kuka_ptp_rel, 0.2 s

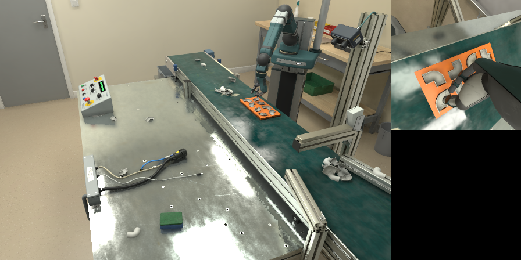R joints 3 45 88 40 -77, 614 -56 961, -7 -58 -81, 28 77 -58, 3, tips 18 24 125, 20 44 119, 5 40 64. Torso joints 714. Base. Camera 2286 436 1774, -74 -41 -53, -48 88 0

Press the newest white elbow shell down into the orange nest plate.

PTP_REL {A1 -0.02, A2 0.09, A3 -0.20, A4 0.13, A5 0.02}
